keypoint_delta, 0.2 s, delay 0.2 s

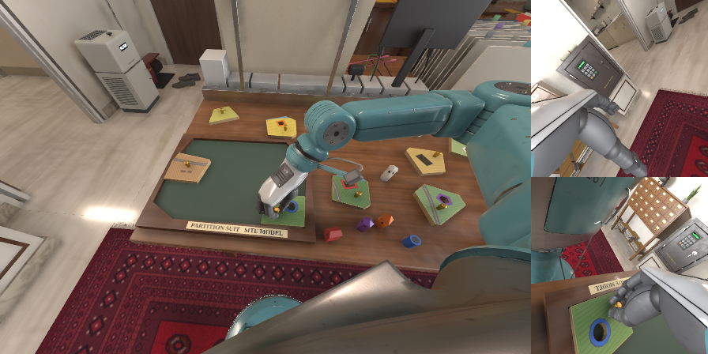R 28 391 182, 4 100 -2, -88 2 -47, 4, tips 15 37 124, 23 56 125, 6 56 125. L -484 126 -315, 0 100 0, 87 0 -49, 96, tips 15 12 123, 21 -106 124, 4 -106 125. Base. Head -22 54. Camera 435, 0 81 58, 100 0 0

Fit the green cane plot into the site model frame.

R501504498497499498505499502t501513495i499494498m499495497
